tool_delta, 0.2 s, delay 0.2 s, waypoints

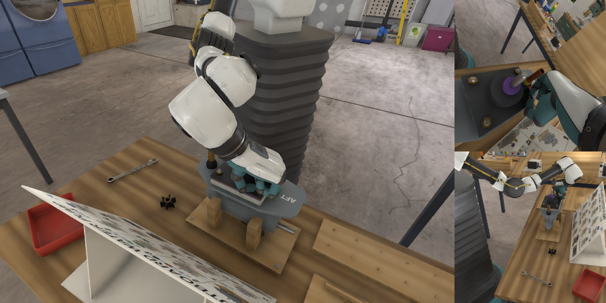R 65 370 349, 0 100 -1, 100 0 9, 1, tips 17 35 105, 19 59 107, 6 43 70, -10 40 62, -21 39 56. Base. Camera 562, 1 61 79, 100 -1 0

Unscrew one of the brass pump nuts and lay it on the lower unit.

R500501501500500474499t501503498i501497498m500500501r500500500l500500502 B500500500
